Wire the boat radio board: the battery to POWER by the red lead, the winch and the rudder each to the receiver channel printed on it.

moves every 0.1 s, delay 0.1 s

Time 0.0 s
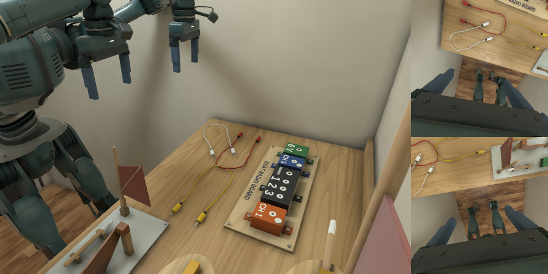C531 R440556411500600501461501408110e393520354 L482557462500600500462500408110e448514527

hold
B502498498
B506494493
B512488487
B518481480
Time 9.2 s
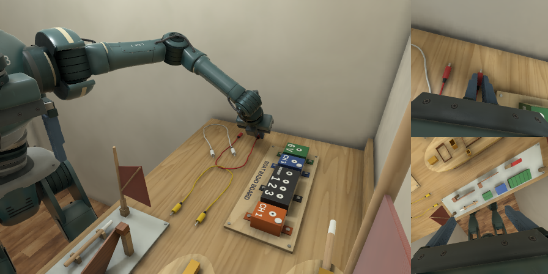C531 R433556324501600501433501426110e371520285 L545619467530579553589496455012e471546477

L502475474478482478500
L502479471476481478500
L501483469474480479500
L501486467472480480500
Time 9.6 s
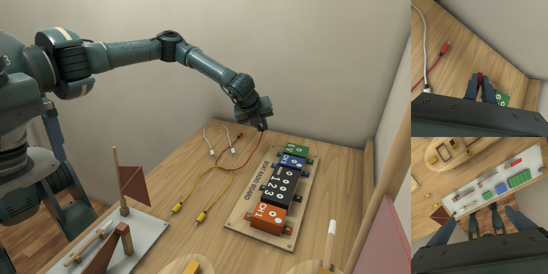C531 R433556324501600501433501426110e371520285 L545608456544581538590458486012e466546483

L501488467471481483500
L501490467469481485500
L501491466468481486500
L501491466467481488500
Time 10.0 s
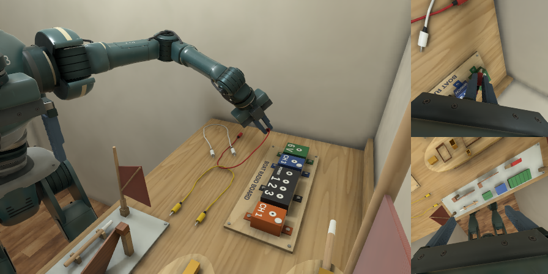C531 R433556324501600501433501426110e371520285 L546602441558579518572439534012e464546486

L501492466466482490500
L501492465466483492500
L501493465465484494500
L501495465464485496500
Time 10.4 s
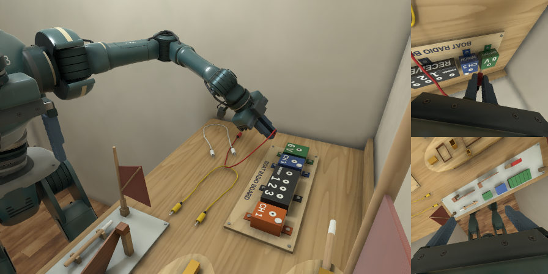C531 R433556324501600501433501426110e371520285 L547598426569572498547457577012e463547486

L500502463469488498500
L500509462477491499500
Re500500500 L500514471486495500500e513496484
L500515486494498500500
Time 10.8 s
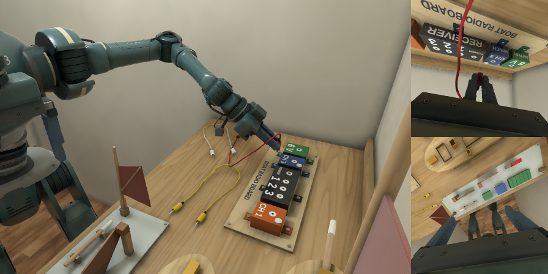C531 R433556324501600501433501426110e371520285 L548599410575563480529495596012e467547482

L501510496
L500507499
L500502500
hold
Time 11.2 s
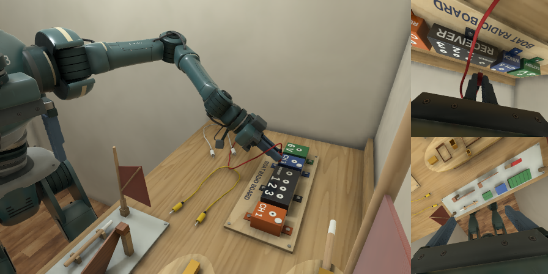C531 R433556324501600501433501426110e371520285 L548603406576561478528500596012e470546479

hold
hold
L504500499
L508501499
L511503498
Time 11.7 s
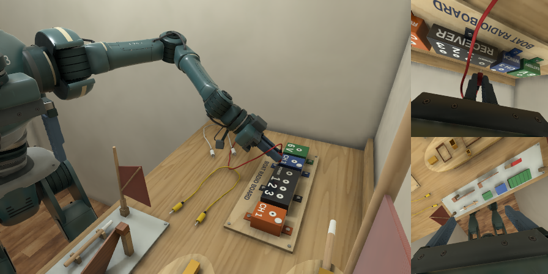C531 R433556324501600501433501426110e371520285 L548604406576562478527500596012e470546479

L513504498
L513505498
L511506498
L506507498
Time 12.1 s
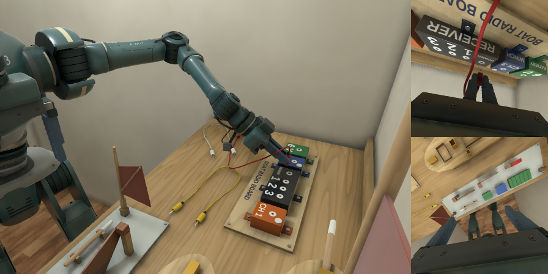C531 R433556324501600501433501426110e371520285 L554605406576562478528500596012e472545475

L503507500
L501507500
L500507500
L500507500
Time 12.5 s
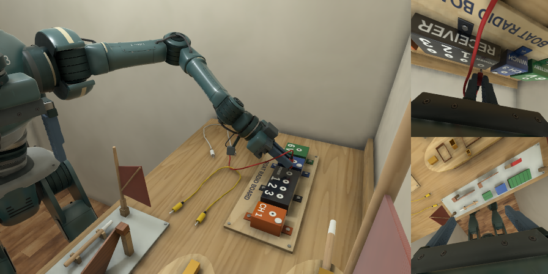C531 R433556324501600501433501426110e371520285 L556608405576562478528500596012e473546473

L500507500
L500507500
L499508500
hold
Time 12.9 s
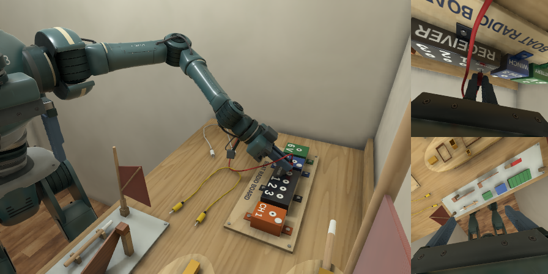C531 R433556324501600501433501426110e371520285 L556610405576561478528500596012e474547472

hold
L499505502
hold
L499506502
L499508502
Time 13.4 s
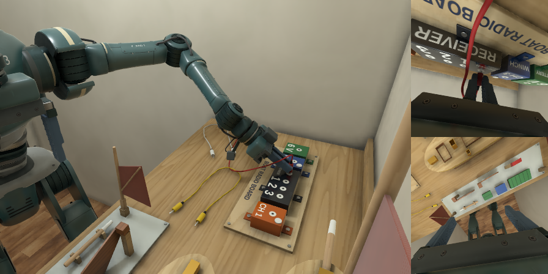C531 R433556324501600501433501426110e371520285 L556611405577560478528500596012e474547472

L499510503
L499512503
L499514503
L498516504
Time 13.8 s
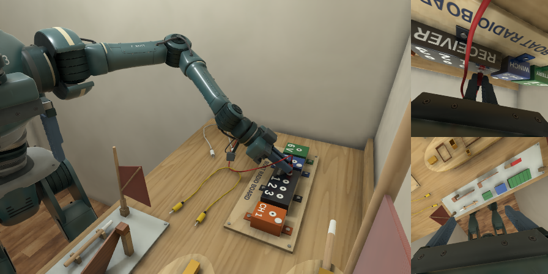C531 R433556324501600501433501426110e371520285 L556612405577559477528500596012e474547472

L498517504
hold
hold
hold
L499510503
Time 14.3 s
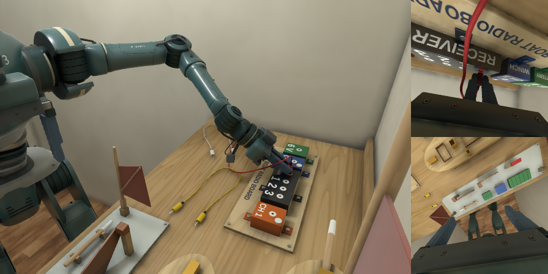C531 R433556324501600501433501426110e371520285 L556612405578559477528500596012e474548472

L500506502
L500502501
L500499500
L501498500
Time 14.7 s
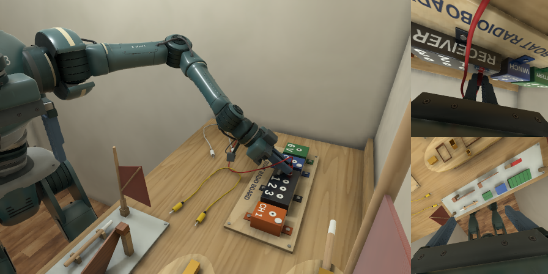C531 R433557324501600501433501426110e371520285 L556612405576561478528500596012e474547472

L501497500
hold
hold
L500499500500500499510
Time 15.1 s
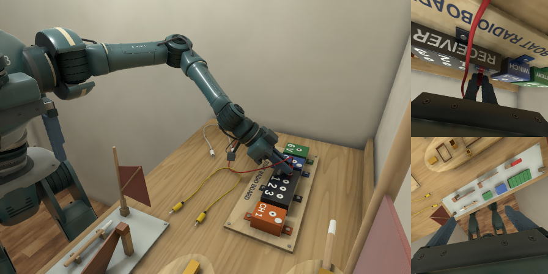C531 R433556324501600501433501426110e371520285 L556612405575562478528500596012e474547472

L500500500
hold
hold
hold
